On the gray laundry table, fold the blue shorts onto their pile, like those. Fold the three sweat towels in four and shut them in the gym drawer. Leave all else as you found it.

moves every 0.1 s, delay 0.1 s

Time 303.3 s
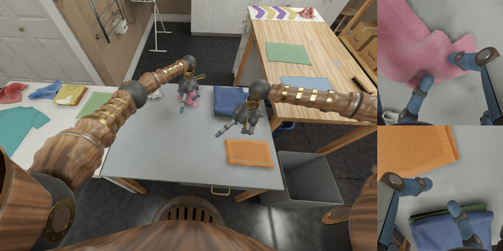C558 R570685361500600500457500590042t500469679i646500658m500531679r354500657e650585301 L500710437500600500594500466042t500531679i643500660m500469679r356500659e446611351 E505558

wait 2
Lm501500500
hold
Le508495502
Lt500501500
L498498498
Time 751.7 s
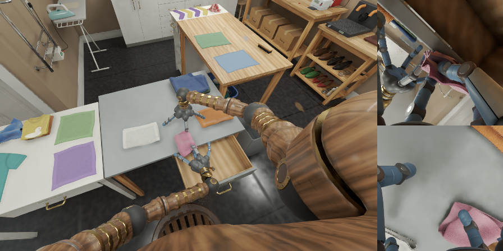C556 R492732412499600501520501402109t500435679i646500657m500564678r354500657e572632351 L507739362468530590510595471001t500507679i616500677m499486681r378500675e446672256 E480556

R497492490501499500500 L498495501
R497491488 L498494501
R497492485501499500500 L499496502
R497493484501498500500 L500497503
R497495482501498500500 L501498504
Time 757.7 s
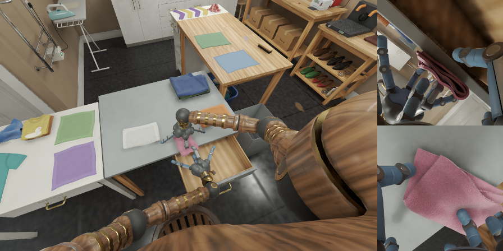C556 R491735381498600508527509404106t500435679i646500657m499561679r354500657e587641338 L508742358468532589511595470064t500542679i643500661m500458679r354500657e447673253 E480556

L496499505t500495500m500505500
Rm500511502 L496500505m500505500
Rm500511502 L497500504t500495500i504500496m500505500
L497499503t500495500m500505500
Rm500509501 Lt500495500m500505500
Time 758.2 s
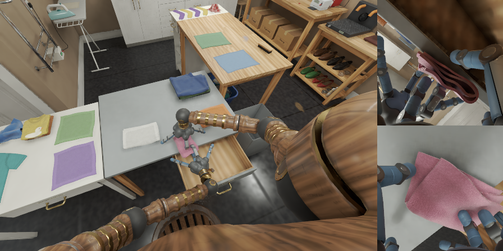C556 R491735381497600508527508404110t500435679i646500657m499565679r354500657e588641338 L506742361468531589510595471052t500536679i641500662m500464679r354500657e447673255 E480556

Rm501509501 Lt500495500m500505500
Lt500495500m500505500
Lt500495500m500505500
Lt500495500m500505500
Lt500495500m500506500
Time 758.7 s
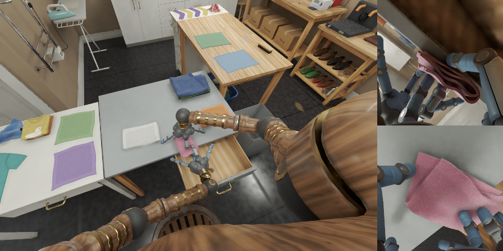C556 R491735381497600508527508404111t500435679i646500657m499566679r354500657e587641338 L506742361468531589511595471036t500527679i641500662m500471679r354500657e446673255 E480556

Rm501508501 Lt500495500m500506500
Lt500495500m500506500
Lt500495500m500506499
Lt500495500m500507499
Rm501507501 Lt500495500m500507499
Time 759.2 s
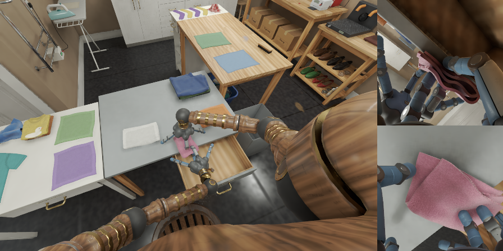C556 R491735381497600508527508404111t500435679i646500657m500566679r354500657e588641338 L506742361468531589510595471022t500520679i641500662m500478680r354500657e446673255 E480556

Lt500495500m500507499
Lt500495500m500508499
Lt500495500m500509499
Lt500494500m500505498
Rm502506501 Lt500494499
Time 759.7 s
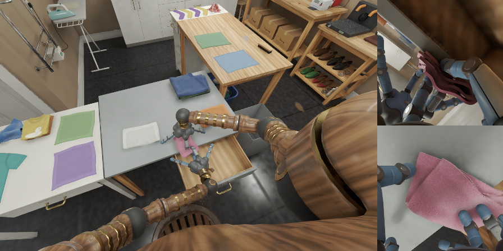C556 R491735381497600508527508404111t500435679i646500657m500566679r354500657e587641338 L506742361468531589510595471012t500513680i641500662m500482682r354500657e446673255 E480556

Lt500493499
Lt500493499
Lt500494500m500507497
Lt500486491i503500497m500526486r504500503
Lt500475481i499500500m500544471r507500506
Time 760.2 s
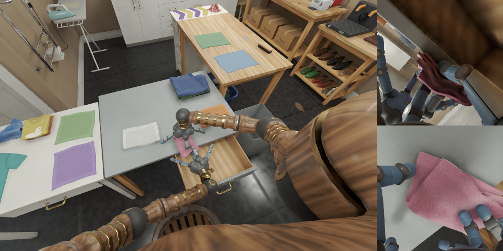C556 R491735381497600508527508404111t500435679i646500657m500565679r354500657e587641338 L506742361468531589510595471007t500506680i641500662m500479682r355500658e446673255 E480556

Lt500467473i496500503m500554457r508500506
Lt500468474i495500504r508500506
Rm501505501 Li496500503r508500506
Lt500468475i497500502r508500505
R500501498 Lm500551459r508500505
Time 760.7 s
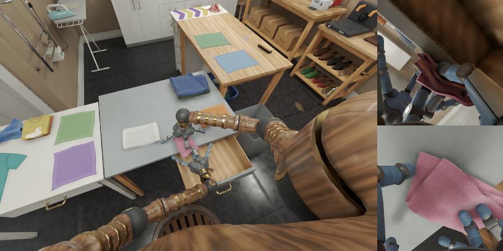C556 R491735381497600508527508404111t500435679i646500657m500565679r354500657e588641338 L506742361468531590510595471004t500506679i631500670m500482681r367500667e447673255 E480556

R500500500503500500500 Li499500501r508500505
R500500503 Lr508500505
R500500507 Lr509500505
R501501510m502502501 Lr509500504
R502501513 Lr507500504
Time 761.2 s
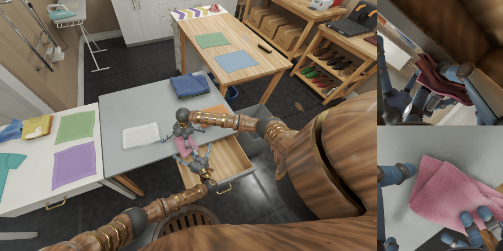C556 R491734383498600509527509404117t500435679i646500657m499572679r354500657e587641339 L506741361468531590510595471004t500506679i629500671m500482681r379500674e446673255 E480556

R503501515m503495500
R504501517m504490500
R505501519m504488500
R505500519m505485499 Lr501500500
R504501518m505483499
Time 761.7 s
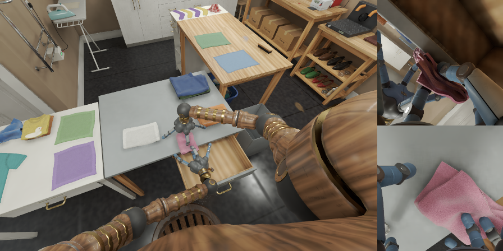C556 R493734392498600508527508404121t500435679i646500657m499575679r354500657e586638342 L506741362468531590510595471004t500505679i629500671m501482681r384500677e446673255 E480556

R503500519m505482499
R502500519m504480498
R500501518m504480498
R499500518m504480498
R498499518m504479498
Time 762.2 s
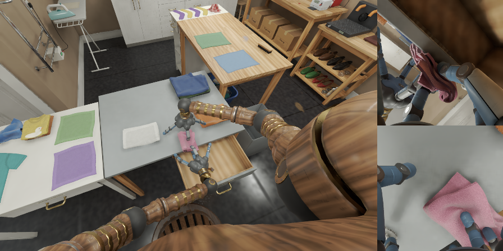C556 R494734401498600508527508404112t500435679i646500657m500567679r354500657e582636345 L506741362468531590510595471004t500505679i629500671m501482681r385500677e446673255 E480556

R497500516m504482498
R497499517m503480497
R497497516m502477497
R499494516m502473496 Lm498552458
R501488515m501469496
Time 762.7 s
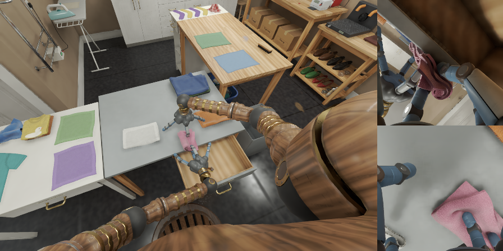C556 R492734406498600507527508404121t500435679i646500657m502576679r354500657e579634348 L506741362468531590510595471004t500505678i629500671m502481682r385500677e446672255 E480556

R503485512t500490500m501481498
R504487504t500484500m499511502
R506489502501501500500t500482500m498531503
R507490501500504500500m498530502
R508490502500508501500m498520500
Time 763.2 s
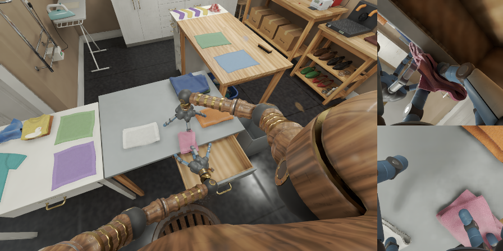C556 R495727411498599510526510404133t500418679i646500657m502570680r354500657e581632349 L506741361468531590510595471003t500505678i629500671m502481682r385500677e446673255 E480556

R509489502500511501500m499509499
R511489503499512500500m499504499
R513491504499513500500
R514492504499514501500m500501500
R515493504499514501500
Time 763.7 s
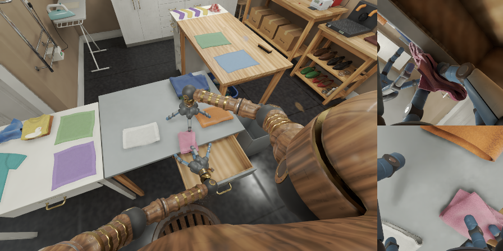C556 R501722413498600509504509400150t500415679i646500657m500585679r354500657e585632347 L506741361468531590510595471003t500505678i629500671m502481682r385500677e446673254 E480556

R516494506499515500500
R517495506499515500500
R519495506499516500500
R519495507500517500500
R519496506499517500500
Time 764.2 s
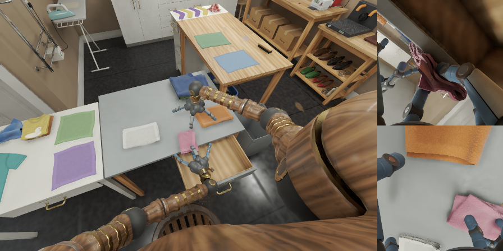C556 R511720416500600508474507404150t500415679i646500657m500585679r354500657e589633344 L506741361468531590510595471003t500505678i629500671m502481682r385500677e446673254 E480556

R519496506499517501500
R519497506499516501500
R519498506499516500500
R519498507499517500500
R519499506500517501500e504500498
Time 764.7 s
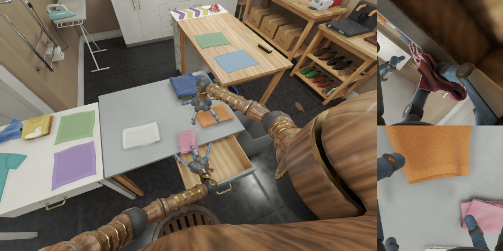C556 R522719420500600505444505417150t500415679i646500657m500585679r354500657e592635341 L506741361468531590510595471003t500505678i629500671m502481682r385500677e446673254 E480556

R519499505500516501500
R518499504499515500500
R518499503499515500500
R517499503499514500500
R517500503499513500500
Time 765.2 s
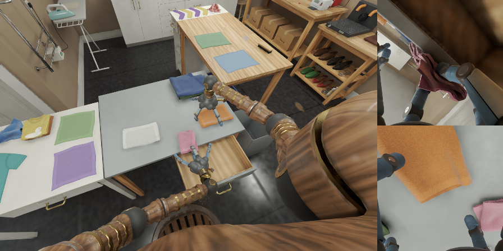C556 R532719423500600504422503438150t500415679i646500657m500585679r354500657e595637339 L506742361468531590510595471003t500505678i629500671m502481682r385500677e446673254 E480556

R516500503500513501500
R514500502500512501500
R513500502499511500500
R512500501499510500500
R511501501500509500500
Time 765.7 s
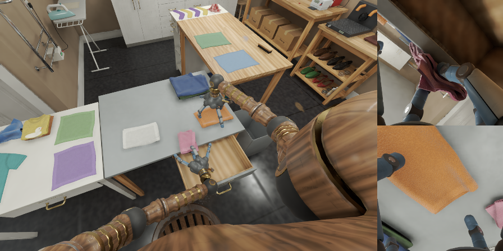C556 R540719426500600502409501458150t500415679i646500657m500585679r354500657e596638336 L506742361468531590510595471003t500505678i629500671m502481682r385500677e446673255 E480556

R508501500500508500500
R504499499
R501498499
hold
R500499499
L500501497
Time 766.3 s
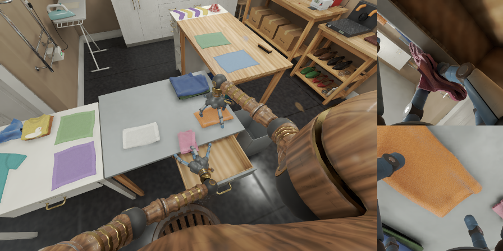C556 R543720426500600502406500466150t500415679i646500657m500585679r354500657e597639335 L506742361468531590510595471003t500505678i629500671m502481682r385500677e446673254 E480556

L502502495498500499500
L504502492497500498500
L505501490496500498500e499501501
L506502490496500499500e499500501
L506502491496500499500
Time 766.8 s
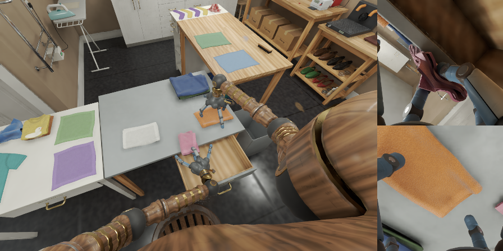C556 R544720426500600502406500466150t500415679i646500657m500585679r354500657e597639335 L508742358468535588512594468003t500505678i629500671m502481682r385500677e446673254 E480556

L506502490496500498500
L507501490496500498500m498551458
L507500490495500498500
L507500491494500498500
L508501491493500498500
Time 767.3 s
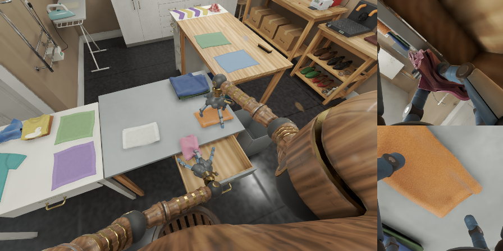C556 R544720426500600502406500466150t500415679i646500657m500585679r354500657e597639335 L511743354469542585514591461003t500505678i629500671m502482682r385500677e446673252 E480556

L509502490492500497500
L508503490492500496500
L507505490491500496500
L508506491491500497500
L508506491490500497500
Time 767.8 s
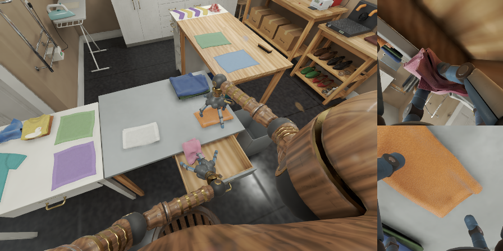C556 R544720426500600502406500466150t500415679i646500657m500585679r354500657e597639335 L517746348472558577520582446003t500505678i629500671m502482681r385500677e447674251 E480556

L508507492490500496500
L507508492490500496500
L507509493490501496500
L506509494490500496500
L506510494490500496500
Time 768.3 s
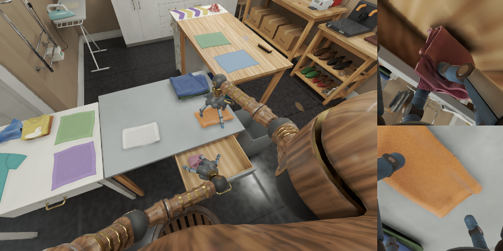C556 R544720426500600502406500466150t500415679i646500657m500585679r354500657e597639335 L521752344477573564525569431003t500505678i629500671m502482681r385500677e448673253 E480556

L505510495490500496500
L505510495490500496500
L505510495490500496500
L504510495491500497500
L504510495492500497500
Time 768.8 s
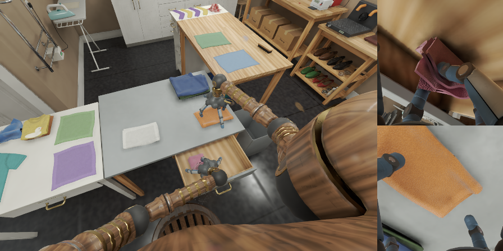C556 R544720426500600502406500466150t500415679i646500657m500585679r354500657e597639335 L524757341482584552528555421003t500505678i629500671m502482681r385500677e449672256 E480556

L503510496492500497500
L503510496493501497500
L503509496493500497500
L503508496494500497500
L503507497495500498500
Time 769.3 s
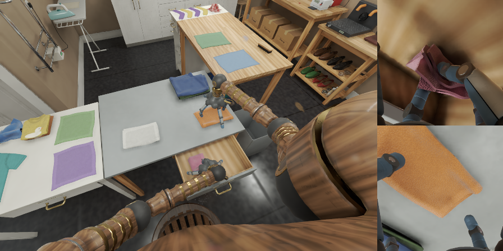C556 R543720426500600502406500466150t500415679i646500657m500585679r354500657e597639335 L527764339486591540531542415003t500505679i629500671m502483681r385500677e450670260 E480556

L502507495495500498500e502496511
L502506495495500498500
L501506496496500498500
L501504497497500499500
L500502497
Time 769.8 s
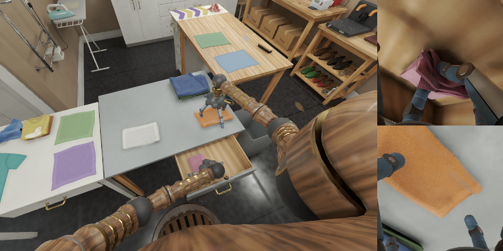C556 R543720426500600502406500466150t500415679i646500657m500585679r354500657e597639335 L528768337488594532532534412003t500505679i629500671m502483681r385500677e451669263 E480556

hold
hold
L499499500
L499499501t500475481i502500498m498543467r495500498
L499500501t500496493i508500494m498520485r483500491
L499500501499500499500t500516499i509500493m498496496r478500487
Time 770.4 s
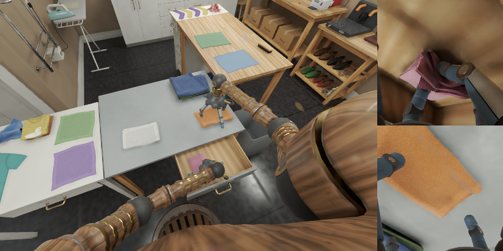C556 R543720426500600502406500466150t500415679i646500657m500585679r354500657e597639335 L528768337488594532532534411003t500506679i630500670m502483681r382500676e451669264 E480556

L498499501498500499500t500519500i512500491m498489498r481500488
L498499500498500499500t500520501i511500491m497486500r485500489
L499499499498500499500t500513501r490500492
L500499499498500499500t500504500m500496501
L500498500498500499500t500498501m500500501
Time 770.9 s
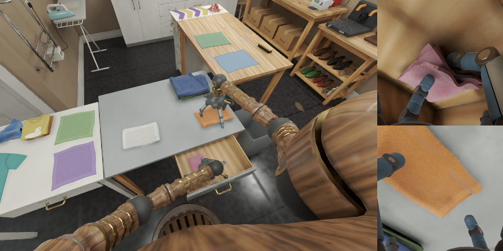C556 R543720426500600502406500466150t500415679i646500657m500585679r354500657e597639335 L528768338490595528532530410040t500531678i644500659m499471678r356500659e451669264 E480556

L499498499497500499500i502500498
L499497499t500498500
L500496499498500499500m500501500
L500494498496500498500
L500491498494500498500
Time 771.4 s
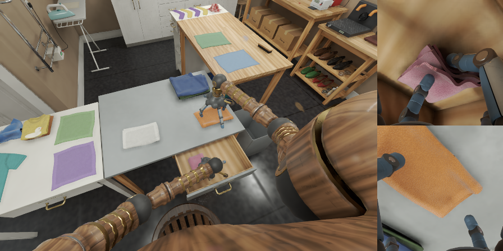C556 R543720426500600502406500466150t500415679i646500657m500585679r354500657e597639335 L528767337492597524533525409036t500528679i644500659m500472679r355500659e451668265 E480556

L499487498494500498500
L499483498494500498500
L499479499
L499476499
L498473500502500501500
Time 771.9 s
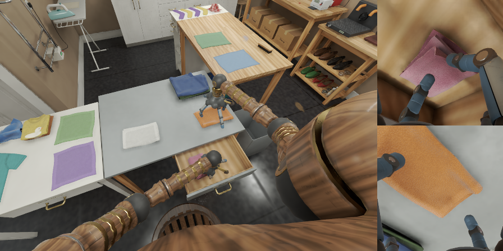C556 R544720426500600502406500466150t500415679i646500657m500585679r354500657e597639335 L528758337495599515533516407036t500528679i644500659m500472679r355500659e449668266 E480556

L497472501505500502500
L495478500506500502500
L494485499505500502500
R500501499 L493487498505500502500
R502503500 L492486497506500503500e495503492
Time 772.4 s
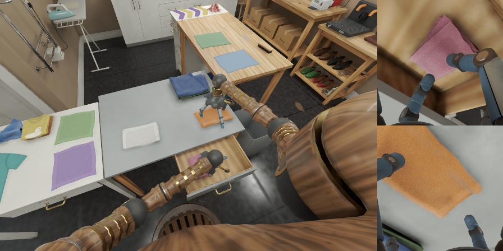C556 R544720426500600502406500466150t500415679i646500657m500585679r354500657e597639335 L526746337492597524532525409036t500528679i644500659m500472679r355500659e446671260 E480556

R503504500 L490485497507500503500e495504490
R503505500 L488485496508500503500
R503506500 L486485496508500503500
R503507500 L484485495509499504500
R504507500 L482486495510499504500
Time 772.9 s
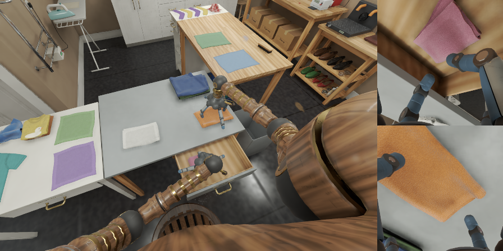C556 R546724427500600502406500466150t500415679i646500657m500585679r354500657e596640335 L519737337487592537531539414036t500528679i644500659m500472679r355500659e443674248 E480556

R504508500 L481488495510500504500
R504509500500499500500 L479489495510500504500
R503509500 L479490494511500504500
R502509500 L478491493511500505500
R502509500 L477492493511499505500
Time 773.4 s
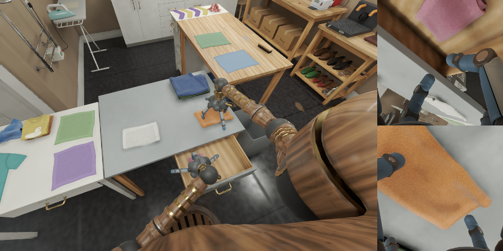C556 R548729427499600501406500465150t500415679i646500657m500585679r354500657e595640335 L509732335483584552528555421036t500528679i644500659m500472679r355500659e446677228 E480556

R502509500500500500500 L477494494512499504500
R500509499 L478496494512500504500
R500509499500500499500 L479498493512500505500
R500508499e496497505 L480498493511500505500
R501507499500500500500e497498504 L482499493510500504500
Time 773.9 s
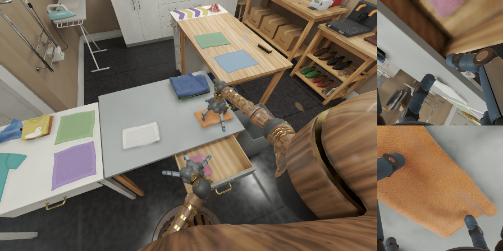C556 R548735428500600501406500465150t500415679i646500657m500585679r354500657e593640336 L496728333476569569523573435036t500528679i644500659m500472679r355500659e453674199 E480556

R501506499e496500503 L484500494509500504500
R499506499 L486500495509500503500e492499488
R499505499 L487500496507499502500e490500493
L492500498504499502500e494500498
Rt500501500 L497500499
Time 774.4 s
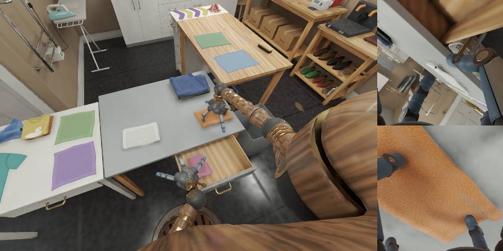C556 R549737429500600501406500465151t500415679i646500657m500585679r354500657e592641337 L489728332473558577520581445036t500528679i644500659m500472679r355500659e451672192 E480556

hold
hold
Lt500499500i502500498r500500499
Rm499499500 Lt500489499i489499509m500500502r513500510
Lt500471496i456498526m500501504r545498527
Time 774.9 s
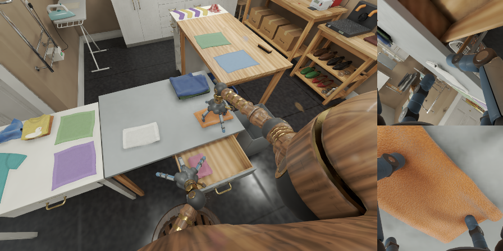C556 R549738429500600501406500465151t500415679i646500657m501585679r354500657e592641337 L489728332472558577520582446035t500527679i643500660m500472679r357500660e450672192 E480556

Lt500455487i421496531m500499508r581497529
Rt500501500 Lt500458483i415496522m499494509r584497519
Li436497508m499496505r556498506
Li467498500m500505500
Rm498499501 Lt500494496i485499499m500503500r512500499
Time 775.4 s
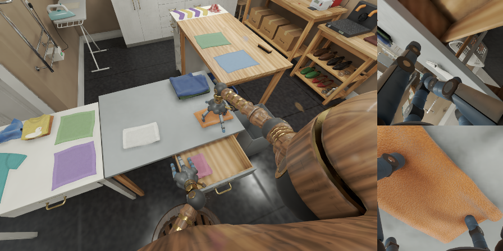C556 R549738429500600501406500465151t500415679i646500657m500585678r354500657e592641337 L489728332472558577520582446000t500475663i549495692m499466689r455497692e450672192 E480556

Lt500500501i486501495m500507496r512501495
Rt500502500 Lt500507505i485503481m501507483r512502482
Lt500521514i490504459m501508460r505503458
Lt500523515i504504449m501497449r497502449
Lt500519513i511502462m501498456r489501465
